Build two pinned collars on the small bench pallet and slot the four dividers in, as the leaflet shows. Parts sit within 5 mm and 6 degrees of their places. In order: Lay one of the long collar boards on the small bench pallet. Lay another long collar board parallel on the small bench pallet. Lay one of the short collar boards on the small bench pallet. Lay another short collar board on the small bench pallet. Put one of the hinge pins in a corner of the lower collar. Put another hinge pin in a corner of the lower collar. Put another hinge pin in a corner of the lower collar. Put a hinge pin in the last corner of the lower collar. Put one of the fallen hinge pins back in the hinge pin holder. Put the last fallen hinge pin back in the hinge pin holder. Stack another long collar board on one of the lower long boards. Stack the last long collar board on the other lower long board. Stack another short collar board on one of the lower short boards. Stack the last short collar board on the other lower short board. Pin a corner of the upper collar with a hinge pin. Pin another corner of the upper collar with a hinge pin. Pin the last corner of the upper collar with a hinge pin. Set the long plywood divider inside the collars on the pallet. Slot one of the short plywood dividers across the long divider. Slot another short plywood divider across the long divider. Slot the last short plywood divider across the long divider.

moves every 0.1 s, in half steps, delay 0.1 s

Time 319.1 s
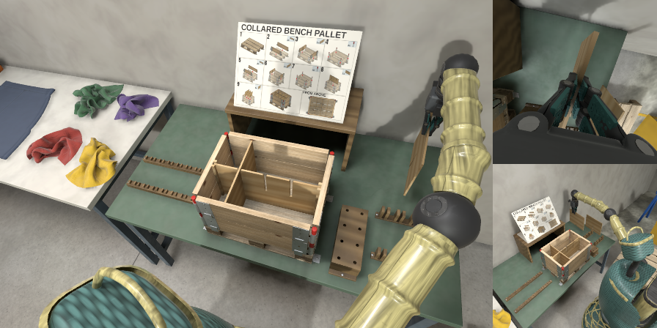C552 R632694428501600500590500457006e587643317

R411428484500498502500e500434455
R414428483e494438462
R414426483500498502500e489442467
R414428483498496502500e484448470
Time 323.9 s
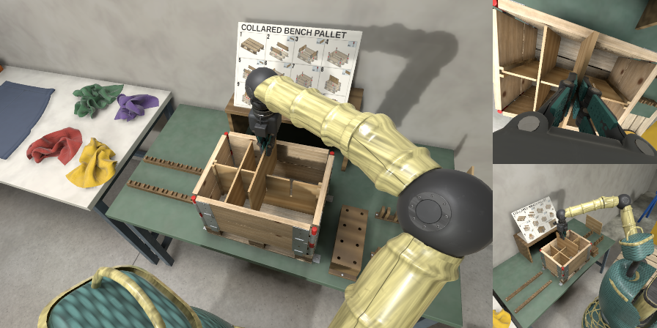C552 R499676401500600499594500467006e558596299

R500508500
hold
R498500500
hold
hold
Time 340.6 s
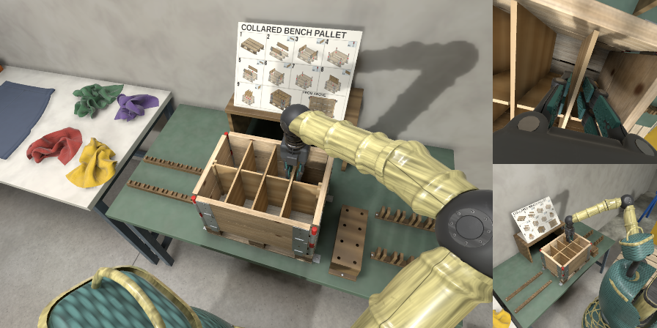C552 R519699393500600500594500467022e571601293

R500500500
hold
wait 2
R498488500
R498474500
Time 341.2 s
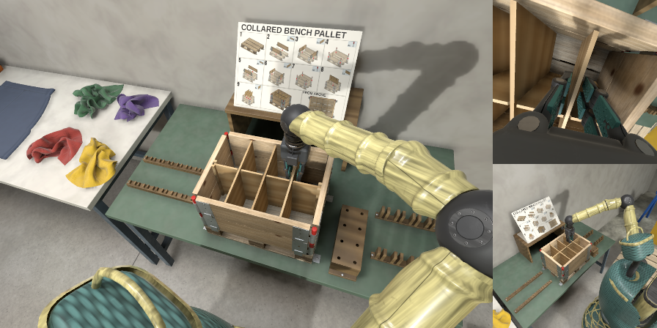C552 R519699393499600500594500467022e571601292

R498448498e500490484
R499428496500500500540e499486475
R496412489500500500540e495476466
R491404477500500500540e491470459
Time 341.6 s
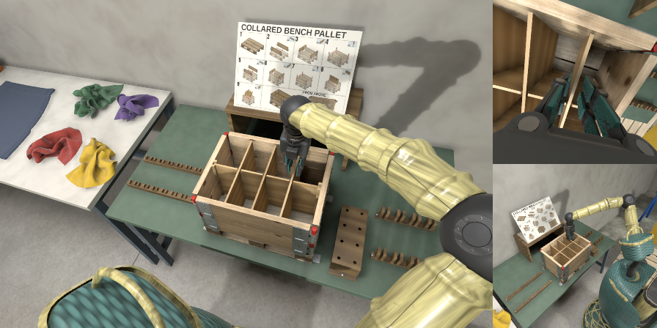C552 R519687392499600500594501467028e570597287

R485402466500500500532e493470451
R485408458e493472449
R485422458e494474454
R486436464e494478462
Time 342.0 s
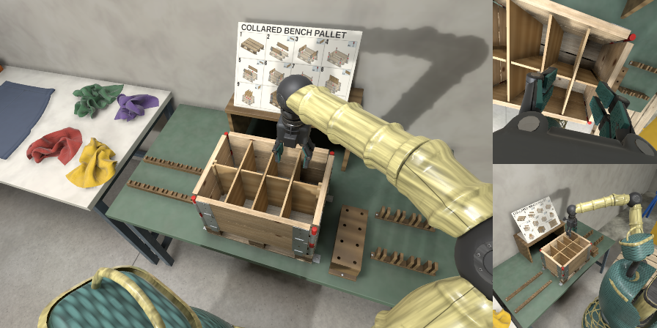C552 R516667385499600501594501467070e569591277

R489452475e494486472
R494468482e496492483
R496482489e498496489
R497490493
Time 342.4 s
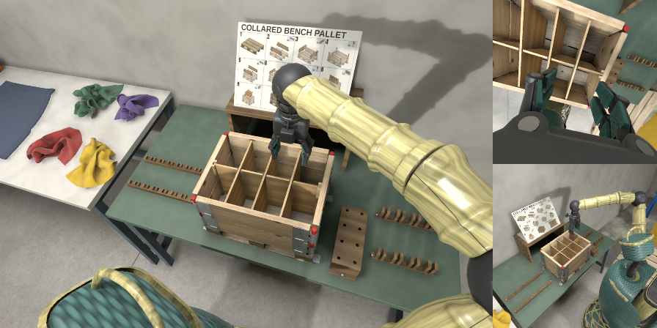C552 R514658379499600500594501467070e568589272

R498496498
hold
R500500502
hold
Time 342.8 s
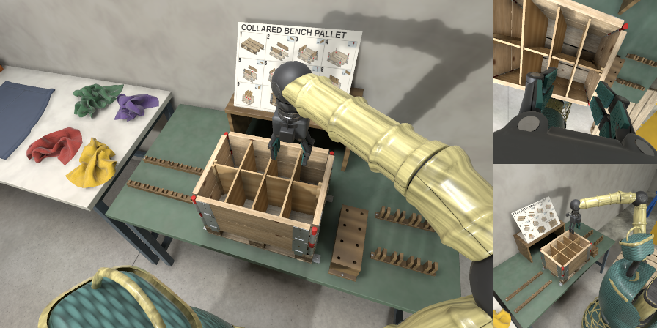C552 R514657379499600500594501467070e568588272

hold
hold
hold
hold
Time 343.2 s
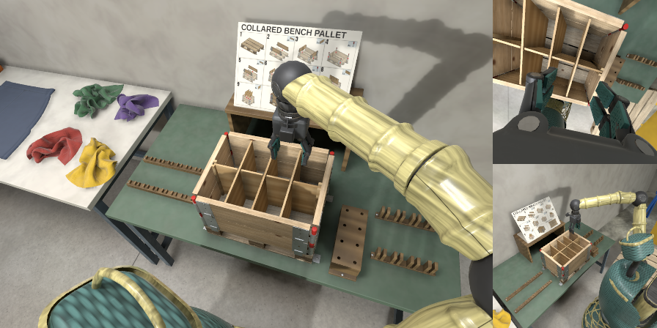C552 R514657379499600500594501467070e568588272

R498500500
hold
hold
hold
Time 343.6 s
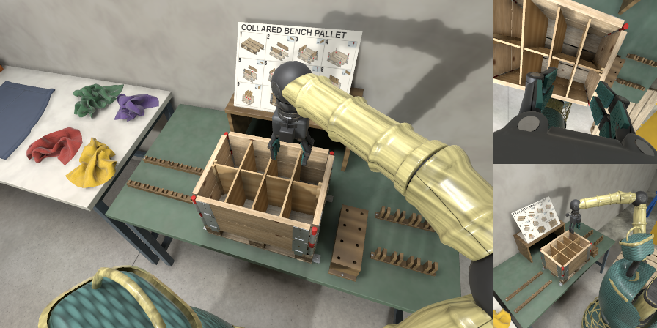C552 R514657379499600500594501467070e568588272

done
